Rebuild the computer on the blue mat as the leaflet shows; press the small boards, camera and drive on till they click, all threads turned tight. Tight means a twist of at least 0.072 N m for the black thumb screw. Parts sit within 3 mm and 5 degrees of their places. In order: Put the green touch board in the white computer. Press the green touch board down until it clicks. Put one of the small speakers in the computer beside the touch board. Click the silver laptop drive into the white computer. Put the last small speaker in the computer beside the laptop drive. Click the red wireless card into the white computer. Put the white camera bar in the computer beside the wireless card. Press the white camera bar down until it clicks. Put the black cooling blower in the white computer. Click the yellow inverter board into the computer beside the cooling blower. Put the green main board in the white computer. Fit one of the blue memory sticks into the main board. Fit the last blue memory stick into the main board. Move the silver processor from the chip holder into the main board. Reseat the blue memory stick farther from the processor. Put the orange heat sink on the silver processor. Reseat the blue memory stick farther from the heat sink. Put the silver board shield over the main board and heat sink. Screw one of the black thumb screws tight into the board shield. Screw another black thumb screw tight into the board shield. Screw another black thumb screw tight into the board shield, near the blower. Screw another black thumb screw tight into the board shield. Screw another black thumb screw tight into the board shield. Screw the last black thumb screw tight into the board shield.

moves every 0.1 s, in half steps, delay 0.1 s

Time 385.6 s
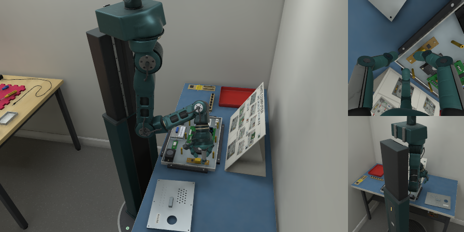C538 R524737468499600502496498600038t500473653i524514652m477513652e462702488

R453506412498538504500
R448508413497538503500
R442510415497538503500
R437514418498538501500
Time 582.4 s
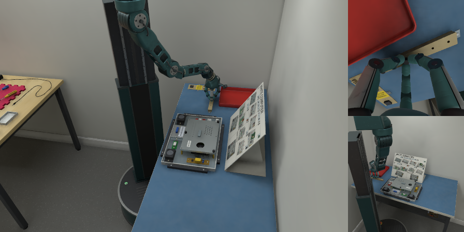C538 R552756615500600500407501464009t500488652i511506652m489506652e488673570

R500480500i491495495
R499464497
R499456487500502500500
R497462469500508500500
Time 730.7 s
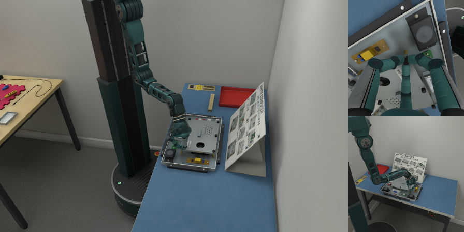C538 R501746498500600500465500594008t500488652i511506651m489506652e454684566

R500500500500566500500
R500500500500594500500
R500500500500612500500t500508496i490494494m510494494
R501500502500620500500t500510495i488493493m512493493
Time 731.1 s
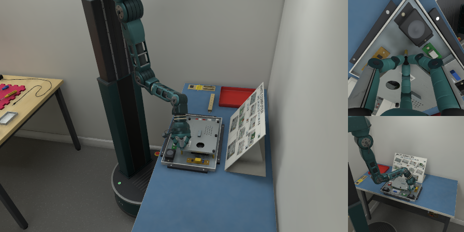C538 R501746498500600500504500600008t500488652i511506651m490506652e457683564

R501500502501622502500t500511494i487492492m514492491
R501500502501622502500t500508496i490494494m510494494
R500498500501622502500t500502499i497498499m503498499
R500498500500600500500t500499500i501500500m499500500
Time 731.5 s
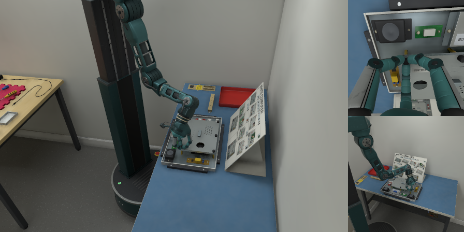C538 R501746498500600500578500562008t500488651i511506651m490506651e468679555

R500498500500516500500t500498500i501501500m499501500
R501500502502432499500t500498500i502501500m498501500
R501500502503386500500t500498500i502501500m498501500
R498500501500378500500t500495500i505503500m495503500
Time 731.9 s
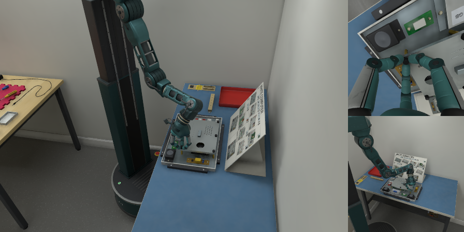C538 R502746498500600500588499547012t500485652i512507652m488507652e470678552

R498500501497378500500t500495500i504502500m495503500
R500500500499380498500
R500500500499386498500m498501501
R499500498499394498500t500501501i500500501m500500501
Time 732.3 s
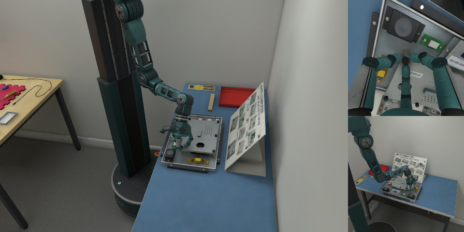C538 R501746499499600501522499597022t500480652i517510652m484509652e460683562

R499500498499420498500t500504501i497498501m503498501
R499500498499454498500t500505500m504498500
R500500500499488498500t500506500i495497500m504497500
R500502500499510498500t500502499i497499499m502499499
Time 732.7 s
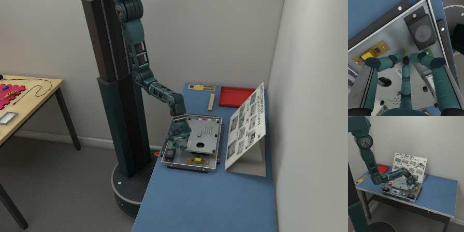C538 R501746498499600500466500594018t500483653i515509653m485509653e455684566

R501500502502544499500t500506498i493496497m507496497
R500500503502580499500t500510495i487493493m512493493
R500500500500604500500t500514493i484491490m516491490
R502500499500614503500m514492492
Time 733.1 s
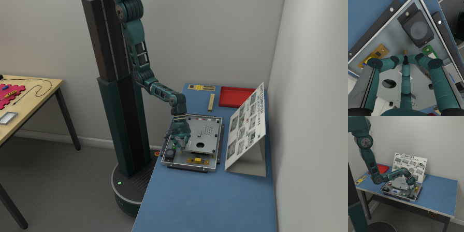C538 R501746499500600501493499600009t500487652i511506652m489506651e456683565

R502500499500620503500
R502498499500622500500t500512494i486492492
R500498500500622500500t500506497i493496496m507496496
R500500500500622500500t500501500i499500500m500500499
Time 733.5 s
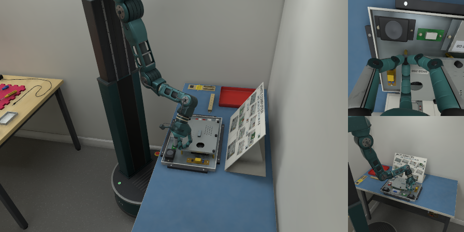C538 R501746498500600500569500572007t500487652i510506651m490506651e466680557

R500498500501570502500t500499500i501500500m499501500
R500498500501478502500t500498500i501501500m499501500
R500500500503408500500t500498499i501501499m498501500
R498500501500382500500t500497500i502501500m498501500
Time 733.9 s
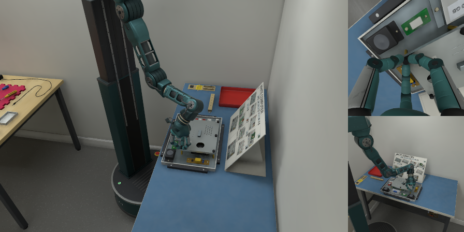C538 R502746498500600500593500536011t500486652i512507652m488507651e472677551

R498500501499378498500t500496500i503502500m497502500
R500500500499376498500t500497500
R499500498499382498500t500498500i503502500m497502500
R500500500499388498500t500499500m497501501
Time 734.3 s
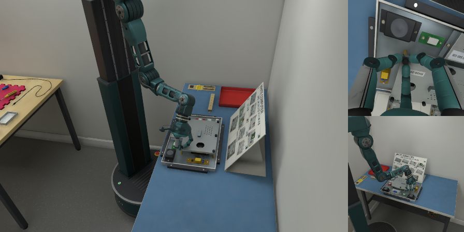C538 R501746499499600501534499594018t500482652i514508652m486508651e461682561

R500500500499404498500t500503501i498499501m501499502
R500498497497436497500t500504501m502499501
R500500497497468497500t500504500m503498500
R500502500499496498500t500501499m501499499
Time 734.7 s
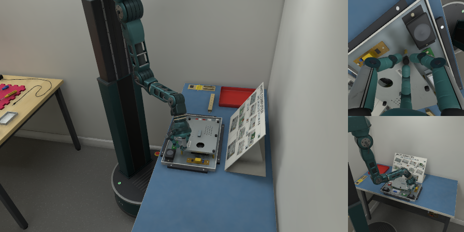C538 R501746498499600500469500595018t500483653i515508653m485509653e455684566

R501500502502522499500t500505498i494497497m506496497
R500500503503560500500t500509496i489493494m511493494
R500500500501590502500t500513494i484491490m516491491
R500500500498608501500t500510495i487493492m512493493
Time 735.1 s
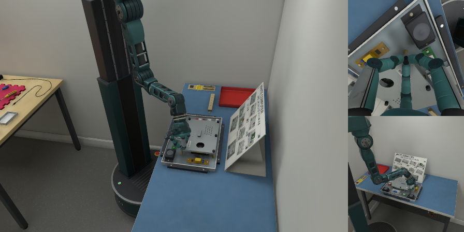C538 R501746498500600501483499599009t500487652i511506652m489506651e455684565

R500500500498618501500t500511495i487492492m513492493
R500500500500622500500
R502500499500622500500t500509496i490494494m511494494
R500500500501622502500t500503498i496498498m504498498
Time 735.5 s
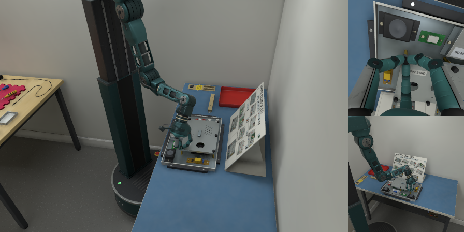C538 R501746498500600500559500581008t500488651i510506651m490506651e464681558

R500498500501612502500t500499500i501500500m499500500
R500498500501534502500t500499500m499501500
R500500500501444502500t500498500i501501500m498501500
R501500502500392500500t500498500i501501500
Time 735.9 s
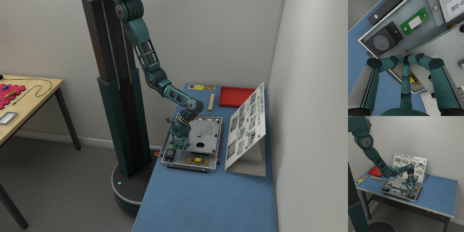C538 R501746498500600500596500529011t500486652i512507652m489507651e472677550

R498498501500380500500t500497500i503502500m497502500
R498500501499378498500t500497500m498501500
R499500498499378498500m498501500
R499500498499384498500t500498500i502501500m498501500
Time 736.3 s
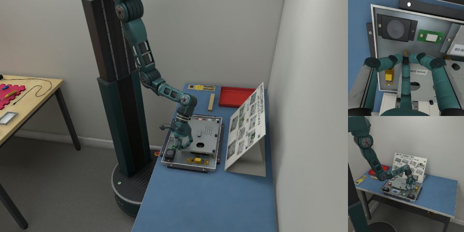C538 R501746499499600501546499589017t500483652i514508652m486508651e463682560

R502500499499390498500t500499501i501501501m498501502
R502500499499416498500t500504501i497499501m502499502
R500498497497450497500m502499501
R500500500500476497500t500505500i496498500m504498500
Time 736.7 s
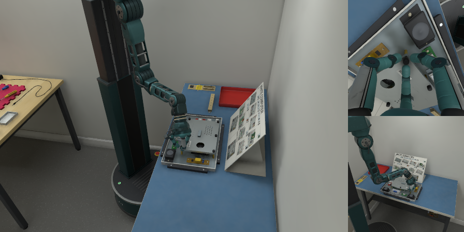C538 R502746498499600500474500597019t500482653i516509652m485509652e455684566

Rt500503499i497498499m504498499
Rt500507497i492495496m509495496
Rt500510495i487492493m513492493
Rt500508496i489494494m511494494
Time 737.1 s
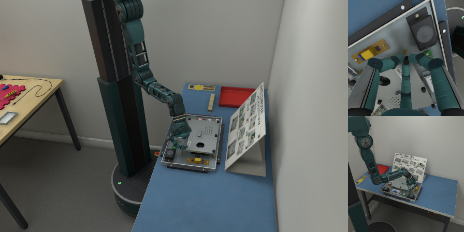C538 R502746498500600500464500593009t500488652i512507652m489506652e454684566

R500500500500506500500
R500500500500512500500
R498500501500538500500m509495495
R498500501500574500500
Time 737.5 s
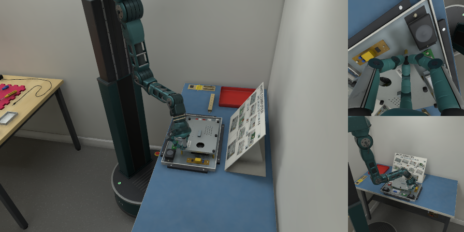C538 R501746498500600500470500595008t500488652i511506652m490506652e454684566

R500500500501600502500
R500500500501612502500t500509496i489494494m511494494
R501500502500620503500t500510495i488493493m512493492
R501500502498622501500
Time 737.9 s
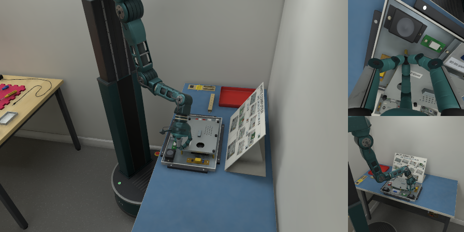C538 R501746498501600501539499592008t500488652i511506652m490506652e460682562

R501500502500622500500t500506497i493496496m508496496
R501498502500620500500t500501500i499499500m501499500
R500498500501586502500t500499500i501501500m499500500
R500500500501500502500t500498500i501501500m499501500
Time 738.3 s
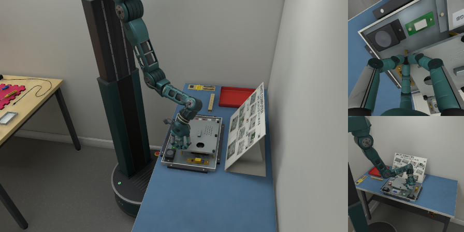C538 R501746498500600499595500532009t500487652i512507652m489506652e471678552

R501500502503420500500t500498499i502501499m498501499
R500500503502384499500t500497500i502501500m497501500
R498500501500376500500t500495500i505503500m494503500
R498500501499376498500t500495500m495503501
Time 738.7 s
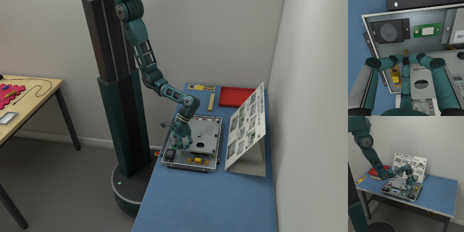C538 R501746499500600501566499575015t500484652i514508652m487508652e468680555

R499500498499378498500
R500500497499386498500i501501501
R500500497499396498500t500502501i499499501m501499501
R500500500497428497500t500504501i497498501m503498501
